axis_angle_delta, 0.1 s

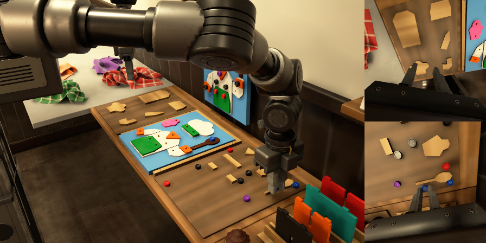R 572 -386 37, 0 0 -100, 99 14 0, 16. L 366 262 149, 0 0 -100, -28 -96 0, 41. Base. Camera 153 -964 607, 27 83 -48, 94 -34 -6

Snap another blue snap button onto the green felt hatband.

right position: -0.5 2.2 3.5; rotation: 0.44 0.88 0.19 0.1; gripper: 0.0
left position: -0.1 0.0 0.0
base: 0.0 0.0 0.0
